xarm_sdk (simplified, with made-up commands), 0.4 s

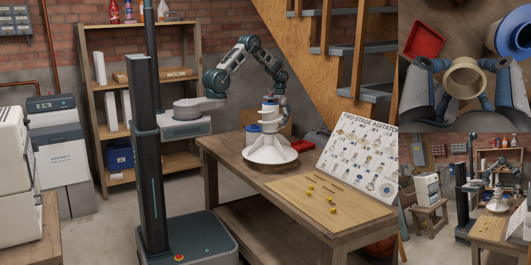R 638 82 132, -1 0 -100, -5 100 0, 83, tips 0 -50 157, 51 0 157, 0 52 157, -51 0 157. Base. Camera -402 -1599 712, 29 90 -31, 95 -32 -5
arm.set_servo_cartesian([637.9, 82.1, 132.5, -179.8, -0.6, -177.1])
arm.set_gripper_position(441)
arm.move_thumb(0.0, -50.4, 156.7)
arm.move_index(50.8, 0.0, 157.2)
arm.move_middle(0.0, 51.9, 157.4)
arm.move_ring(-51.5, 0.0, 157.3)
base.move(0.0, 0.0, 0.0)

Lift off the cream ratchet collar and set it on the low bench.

arm.set_servo_cartesian([664.9, 108.8, 52.9, -179.9, 0.1, -177.2])
arm.set_gripper_position(363)
arm.move_thumb(0.0, -34.5, 153.1)
arm.move_index(23.9, 0.0, 150.4)
arm.move_middle(0.0, 23.7, 150.4)
arm.move_ring(-24.2, 0.0, 150.4)
